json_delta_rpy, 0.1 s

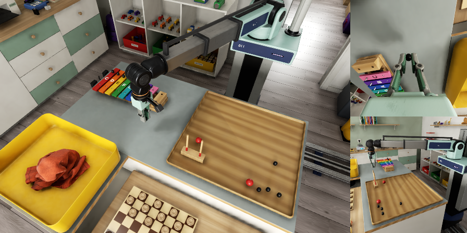R 845 -295 100, 0 0 -100, 98 -20 0, 13. Camera 1326 92 812, -58 -29 -76, -45 89 0

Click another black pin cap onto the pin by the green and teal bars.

{"arm": {"position": {"x": -10.0, "y": -14.0, "z": 0.6}, "rotation": {"roll": 0.0, "pitch": 0.0, "yaw": -4.2}, "grip": 0.00}}
